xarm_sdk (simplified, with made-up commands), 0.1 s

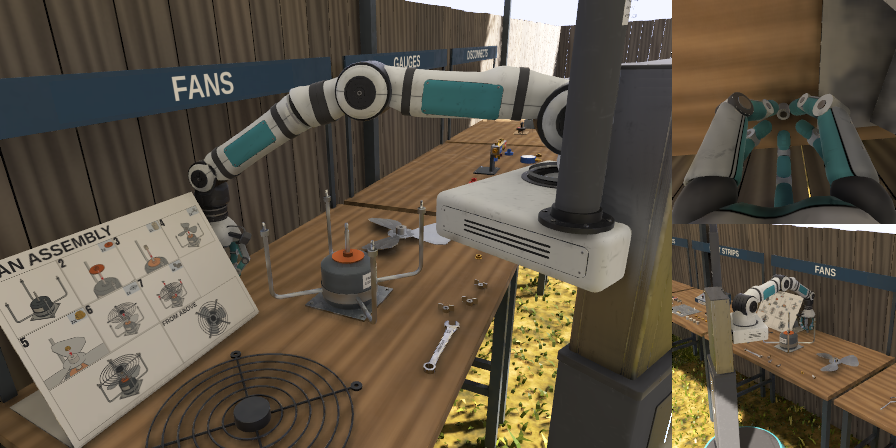R 631 443 40, -1 0 -100, 59 81 0, 32, tips 0 -24 146, 23 -7 146, 14 19 147, -14 19 147, -23 -7 146. Base. Camera -349 757 526, 78 -51 -35, -57 -82 -6
arm.set_servo_cartesian([631.2, 442.7, 39.6, -179.8, -0.2, 144.1])
arm.set_gripper_position(171)
arm.move_thumb(0.0, -24.2, 146.2)
arm.move_index(23.2, -7.4, 146.5)
arm.move_middle(14.0, 19.3, 146.6)
arm.move_ring(-14.1, 19.1, 146.6)
arm.move_little(-23.1, -7.3, 146.4)
base.move(0.0, 0.0, 0.0)

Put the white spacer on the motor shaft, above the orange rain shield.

arm.set_servo_cartesian([630.8, 442.3, 36.2, -179.7, -0.3, 144.1])
arm.set_gripper_position(174)
arm.move_thumb(0.0, -23.6, 146.3)
arm.move_index(23.5, -7.4, 146.6)
arm.move_middle(13.7, 19.1, 145.9)
arm.move_ring(-13.8, 18.9, 145.9)
arm.move_little(-23.5, -7.3, 146.5)
base.move(-0.1, -0.2, 0.0)
